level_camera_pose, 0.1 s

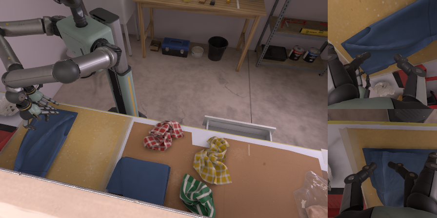R -806 1075 844, 0 100 1, 99 0 -11, 26, tips 0 -22 145, 23 100 132, 0 21 146, -23 102 129. L -678 946 621, 0 100 0, -63 0 -78, 54, tips 0 37 145, 23 -103 129, 0 -35 146, -23 -103 129. Base. Camera 1979, 0 79 61, 100 -1 0
R299769461500600501599500489026t500500500i500500500m500500500r500500500 L330737405500600500437500422054t500500500i500500500m500500500r500500500 B500500500

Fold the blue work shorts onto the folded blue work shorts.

R299769461500600500599500488026i500502497 L330737405500600500437500422055
